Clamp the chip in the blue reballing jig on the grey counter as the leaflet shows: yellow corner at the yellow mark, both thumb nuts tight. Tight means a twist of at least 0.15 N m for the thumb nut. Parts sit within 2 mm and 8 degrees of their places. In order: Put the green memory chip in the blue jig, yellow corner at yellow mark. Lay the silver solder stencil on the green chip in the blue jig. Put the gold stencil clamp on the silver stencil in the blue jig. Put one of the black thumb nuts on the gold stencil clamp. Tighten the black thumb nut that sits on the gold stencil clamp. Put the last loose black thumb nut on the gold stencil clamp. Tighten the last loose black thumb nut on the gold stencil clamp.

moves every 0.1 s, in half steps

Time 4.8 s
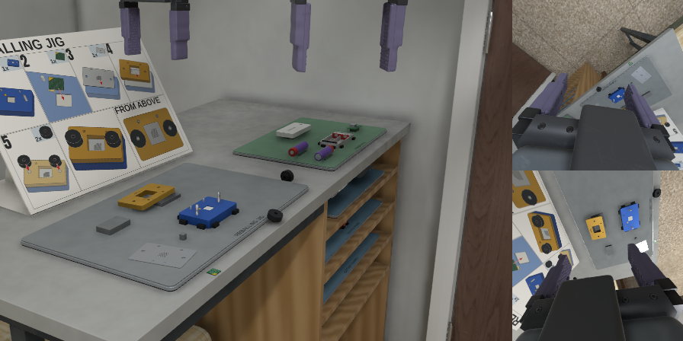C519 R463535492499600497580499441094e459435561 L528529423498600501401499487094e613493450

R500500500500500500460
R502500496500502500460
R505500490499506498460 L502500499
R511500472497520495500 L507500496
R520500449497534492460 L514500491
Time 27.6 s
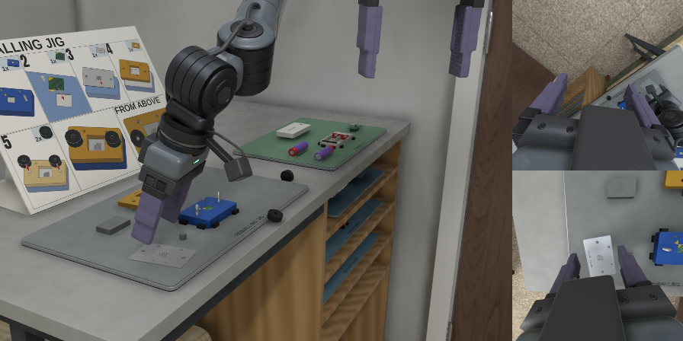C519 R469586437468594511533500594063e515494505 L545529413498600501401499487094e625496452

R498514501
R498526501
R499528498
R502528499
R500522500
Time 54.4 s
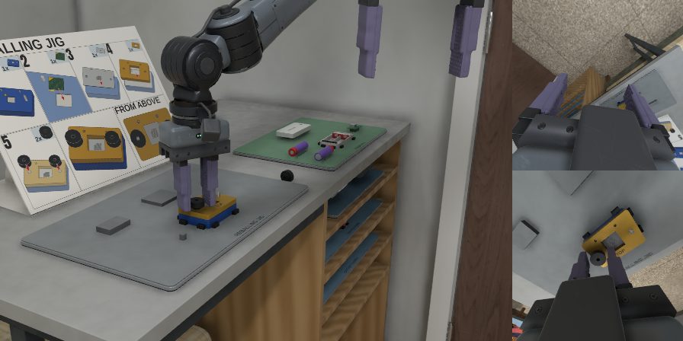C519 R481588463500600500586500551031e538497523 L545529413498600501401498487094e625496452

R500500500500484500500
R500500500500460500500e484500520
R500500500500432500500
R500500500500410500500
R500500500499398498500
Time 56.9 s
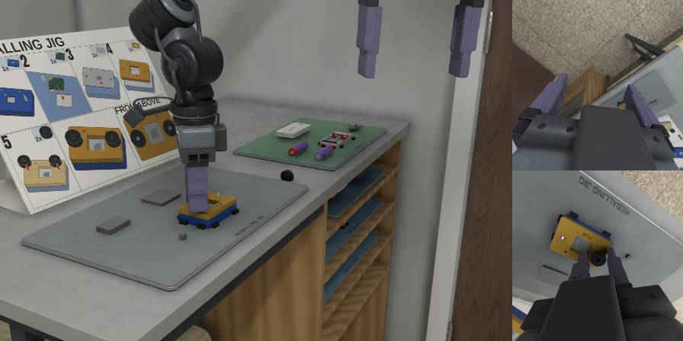C519 R481588464500600500529500404031e475476527 L545529413498600501401498487094e625496452

R499498498500398500500
R500498500500398500500
R500500500500396500500
R502500499500396500500
R500500500500398500500
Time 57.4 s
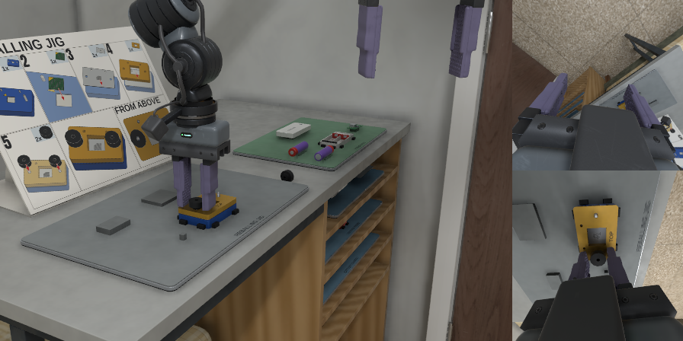C519 R481588463500600500596500473031e469470521 L545529413498600501401498487094e625496452

R500500500500398500500
R500500500500396500500
R500500500502396499500
R500500500502400499500
R501500497500412500500
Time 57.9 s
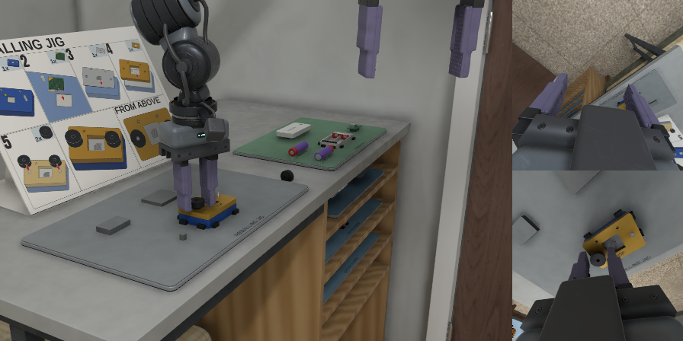C519 R481588463500600500576500565031e465465515 L545529413498600501401498487094e625496452

R500500500500428500493
R501500502500458500500
R500500500500486500493
R500500500500498500500
hold
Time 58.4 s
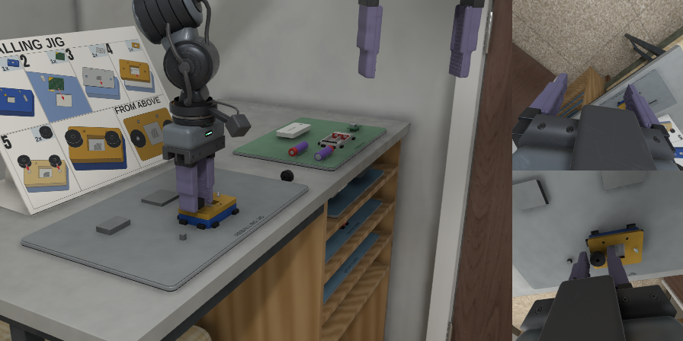C519 R481588464500600500549500587025e464463512 L545529413498600501401499487094e625496452

R500500500500500500493
R500500500
hold
hold
R500500500500518500493
R500500500500540500500
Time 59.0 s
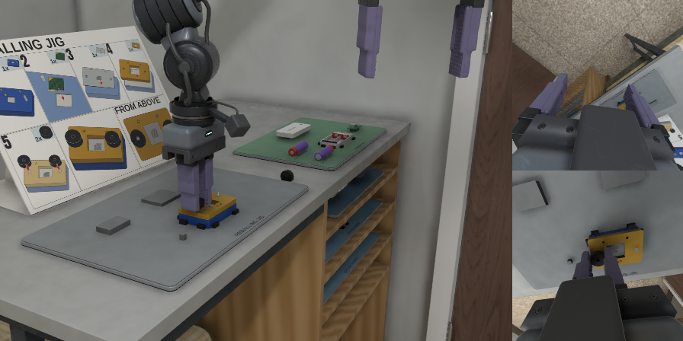C519 R481588463500600500554500584022e464464513 L545529413498600501401498487094e625496452

R500500500500566500500
R500500500500588500500
R500500500500600500500e515522528
R500500500500602500500
R500500500500602500500
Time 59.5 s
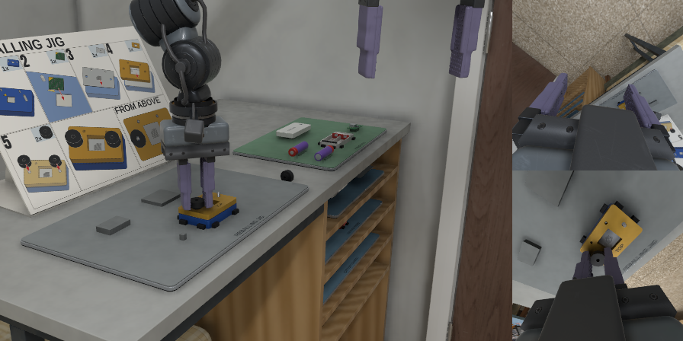C519 R481588464500600500598500519022e467468518 L545529413498600501401499487094e625496452

R499500498500602500500
R499500498500600500500
R499500498498600501500
R499500498498602501500
R499500498500602500500
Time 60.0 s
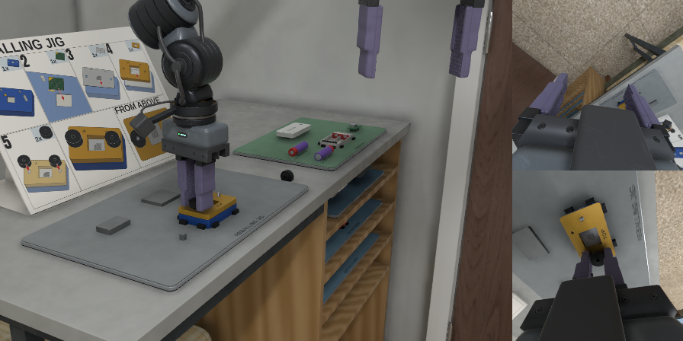C519 R481588463500600500571500429022e472474524 L546529413498600501401499487094e625496452

R499500498500602500500
R499500498500602500500
R499500498500602500500
R499500498500600500500
R500500500500600500500e537526521
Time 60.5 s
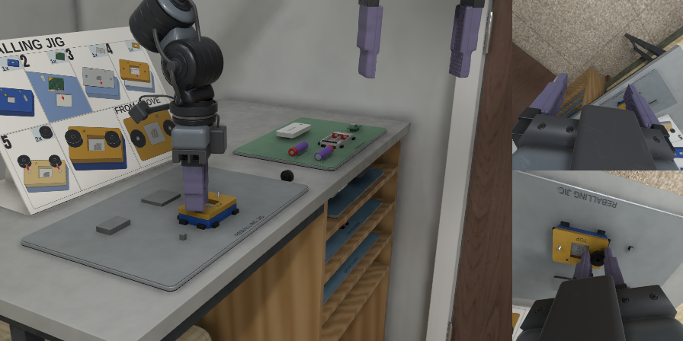C519 R481588463500600500481500402022e479479529 L546529413498600501401499487094e625496452

R500500500500602500500
R500500500500602500500
R500500500500600500500
R500500500500600500500
R500500500500602500500
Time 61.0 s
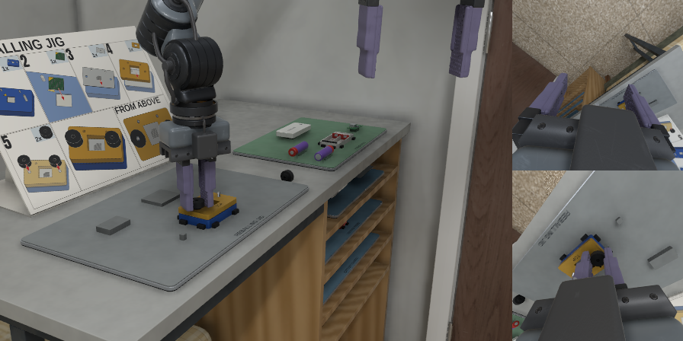C519 R481588463500600500408500461022e491487534 L545529413498600501401499487094e625496452

R500500500500602500500
R500500500500600500500
R500500500500600500500
R500500500498602501500
R500500500498602501500
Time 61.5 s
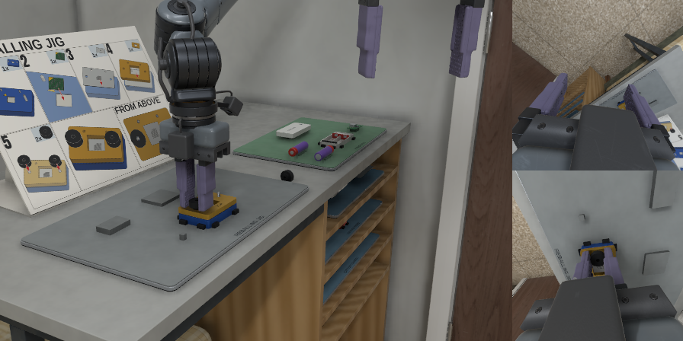C519 R481588463500600500417500555022e508493535 L545529413498600501401499487094e625496452

R500500500500600500500
R500500500500600500500
R500500500500600500500
R500500500500600500500
R500500500500600500500
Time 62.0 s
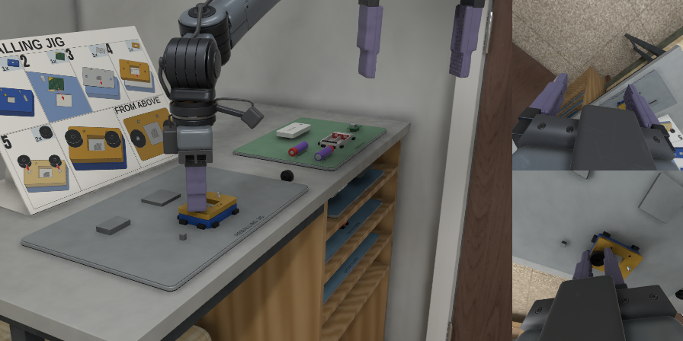C519 R481589464500600500499500600022e525497532 L545529413498600501401499487094e625496452

R499500498500600500500
R499500498500602500500
R499500498500602500500
R499500498500598500500
R499500498498586501500
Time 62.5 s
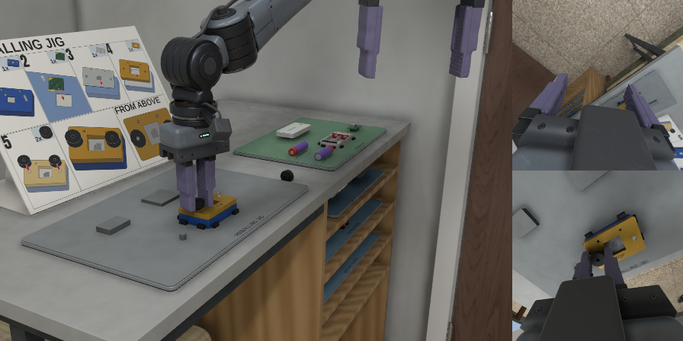C519 R481589464500600501582500557022e537497524 L545529413498600501401499487094e625496452

R499500498498570501514
R499500498500540500508
R499500498500512500500
hold
hold
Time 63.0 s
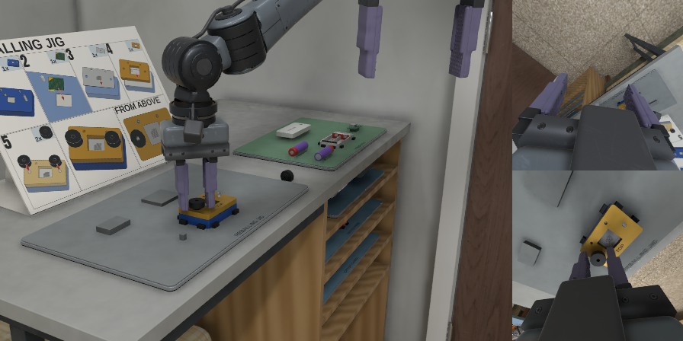C519 R481589464500600500596500527030e540497521 L545529413498600501401499487094e625496452

hold
hold
hold
R500500500500482500500e491500513
R500500500500460500500
R499500503500432500500
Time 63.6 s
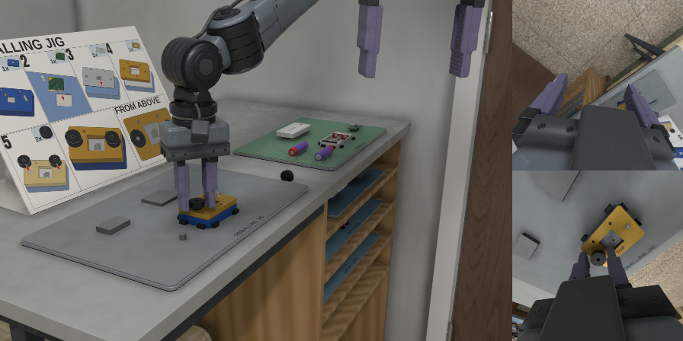C519 R481589463500600500591500541030e538497523 L545529413498600501401498487094e625496452

R500500500500408500500
R500500500500396500500
R500498500499396498500e457498530
R500500500499396498500
R498500501500396500500
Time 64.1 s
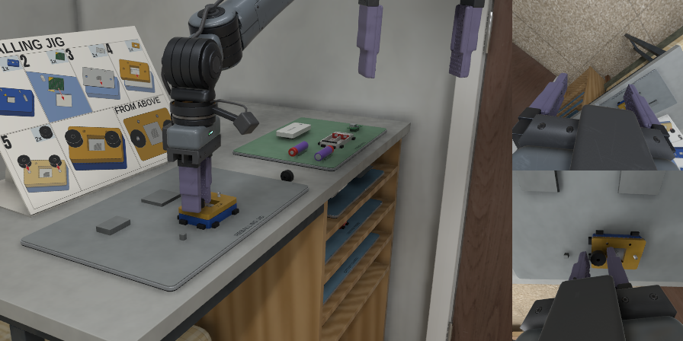C519 R481589464500600500519500598030e527497531 L545529413498600501401498487094e625496452

R500500500500396500500
R500500500499396498500
R499500498499396498500
R499500498502396499500
R500500500502396499500
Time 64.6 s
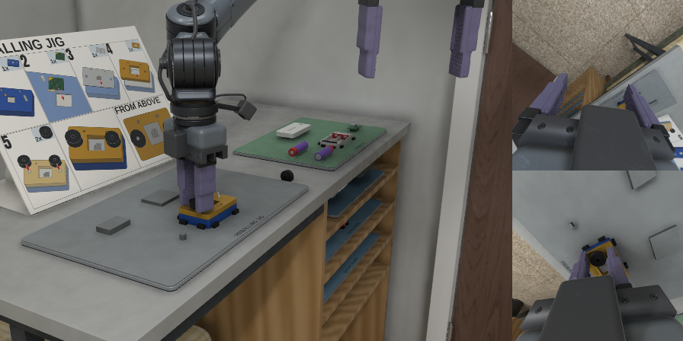C519 R481589463499600500427499568030e512494535 L545529413498600501401498487094e625496452

R499498498499396498500
R500500500499396498500
R500500500500398500500
R500500500500396500500
R500500500502396499500
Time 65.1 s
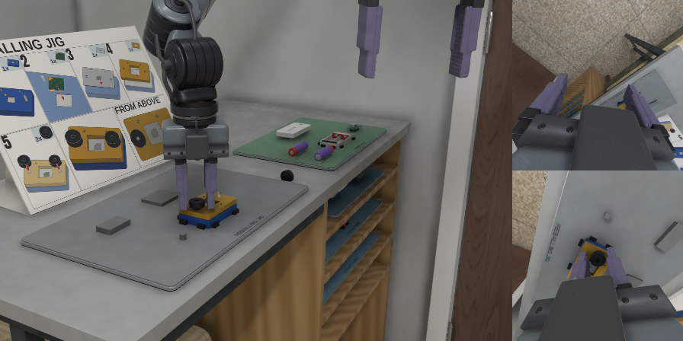C519 R481589463499600500403499474030e494488534 L545529413498600501401498487094e625496452

R500500500502396499500
R500500500500396500500
R500500500500396500500
R500498500499396498500
R499498498499396498500
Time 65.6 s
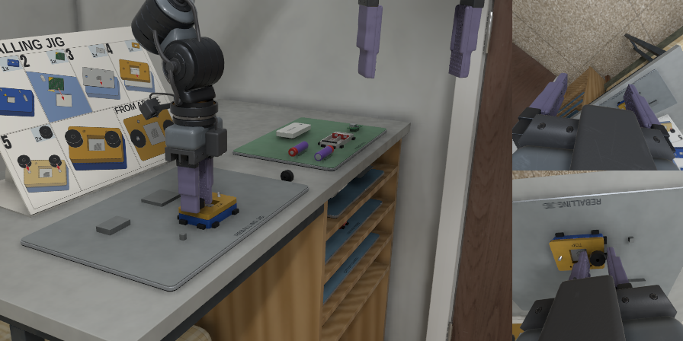C519 R481589463500600500470500405030e481480530 L545529413498600501401498487094e625496452

R500500500500394500500
R502500499500396500500
R502500499500396500500
R500500500500396500500
R500500500500396500500
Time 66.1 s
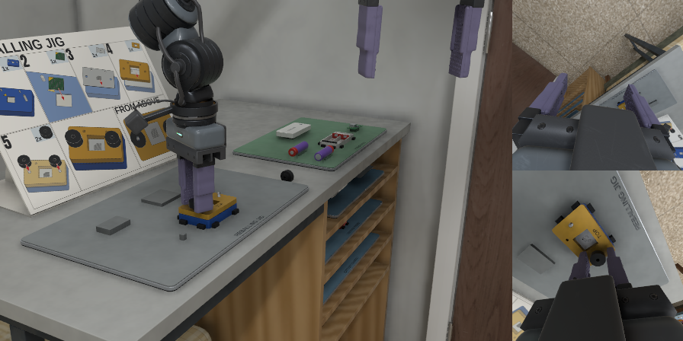C519 R481589463500600500565500424030e472474524 L545529413498600501401498487094e625496452

R500498500500394500500
R500498500500394500500
R500500500500396500500
R500500500500396500500
R500500500500396500500
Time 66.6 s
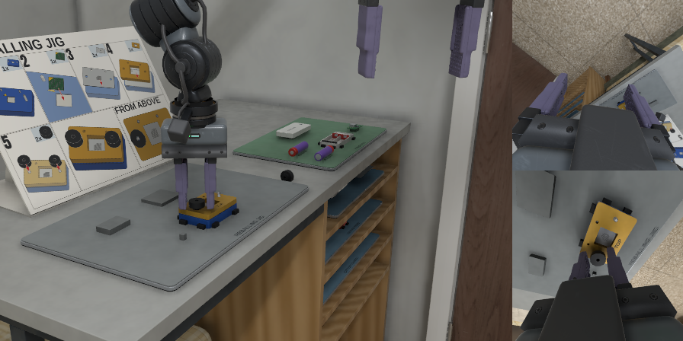C519 R481588463500600500599500515030e467468518 L545529413498600501401499487094e625496452

R500500500502398499500
R499500498500408500500
R499500498500426500493
R501500502500458500500
R502500499500486500493
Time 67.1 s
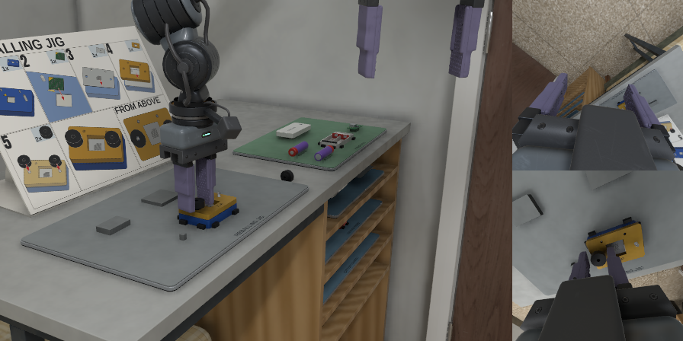C519 R481589463500600500563500578028e464464513 L545529413498600501401498487094e625496452

R500500500500498500493
R500500500500500500493
hold
R500500500500500500493
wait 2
R500500500500520500500
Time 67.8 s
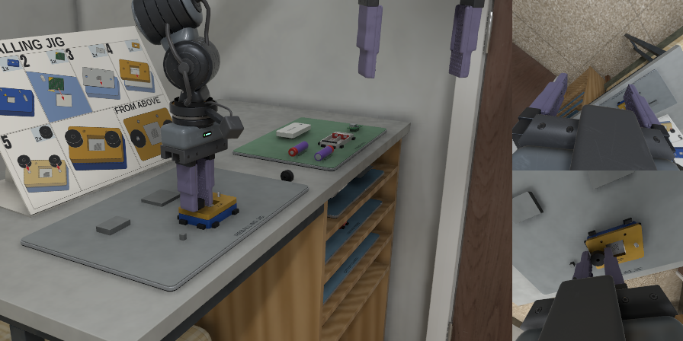C519 R481589464500600500562500579023e464464513 L545529413498600501401498487094e625496452

R500500500500542500500
R500500500500568500500
R500500500500592500500
R499500498500602500500
R499500498500604500500
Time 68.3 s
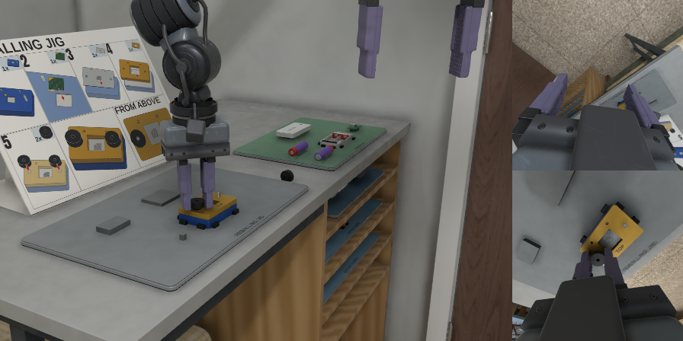C519 R481589464500600500598500520023e467468518 L545529413498600501401499487094e625496452

R499500498500606500500
R500500500500606500500
R500500500500604500500e523524525
R499500498500606500500
R499500498500606500500
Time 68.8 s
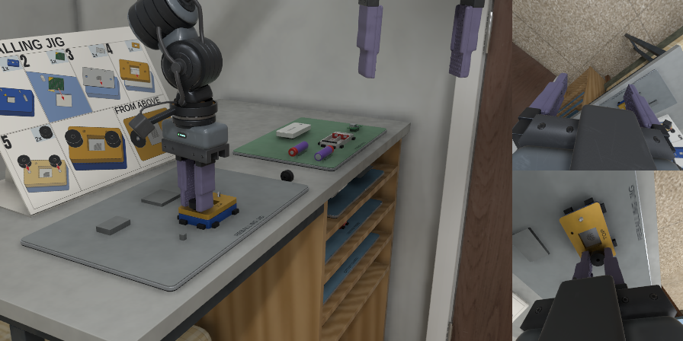C519 R481589463500600500569500428023e472474524 L546529413498600501401499487094e625496452

R499500498500604500500
R499500498500604500500
R499500498500606500500
R499500498500604500500
R500500500500604500500
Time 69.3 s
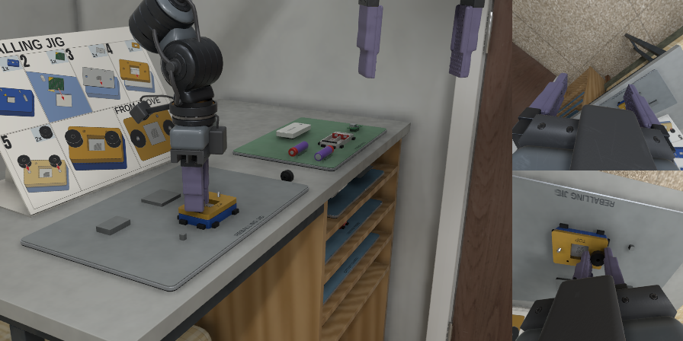C519 R481589463500600500476500403023e480480529 L546529413498600501401499487094e625496452

R500500500500606500500
R500500500500604500500
R500500500500604500500e551528517
R500500500500606500500
R500500500500604500500
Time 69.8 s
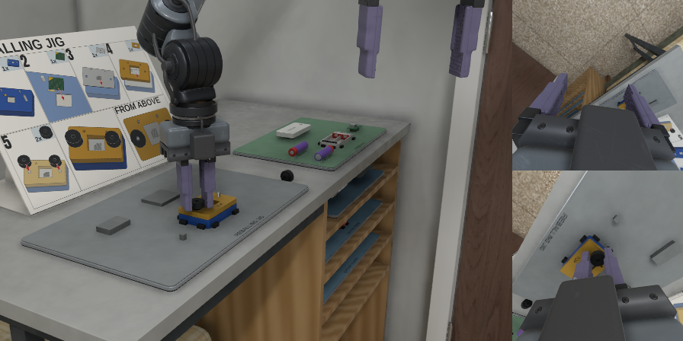C519 R481589463500600500405500470023e492487534 L545529413498600501401499487094e625496452

R500500500500604500500
R500500500500604500500
R500500500500604500500
R500500500500604500500
R500500500500604500500
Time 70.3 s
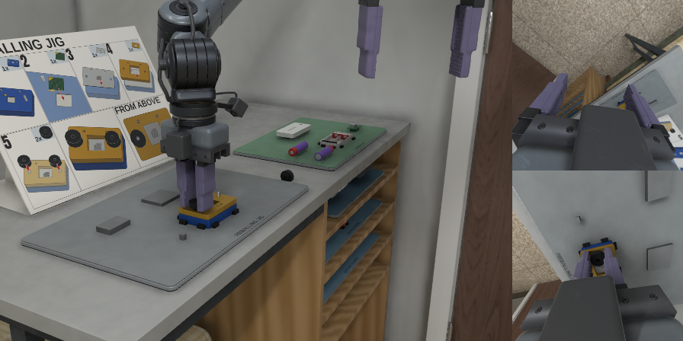C519 R481589463500600500423500564023e510493535 L545529413498600501401499487094e625496452

R500500500500604500500
R499500498500604500500
R499500498500604500500
R499500498500604500500
R499500498500604500500
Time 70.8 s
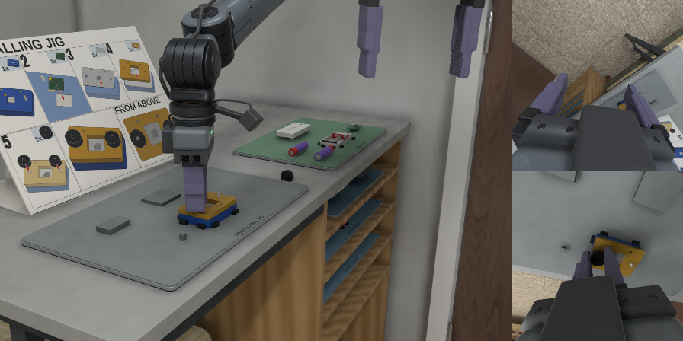C519 R481589464500600500514500599023e527497531 L546529413498600501401499487094e625496452

R499500498500604500500
R499500498500604500500
R499500498500602500500
R499500498500590500500e526500474
R499500498500572500514
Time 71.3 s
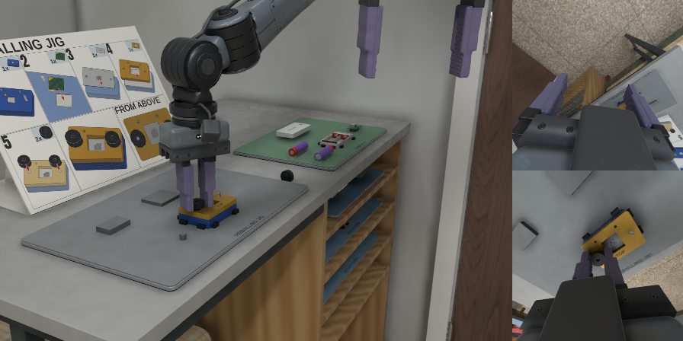C519 R481589464500600500589500545023e538497523 L546529413498600501401499487094e625496452

R499500498500542500508
hold
R499500498500502500500
hold
hold
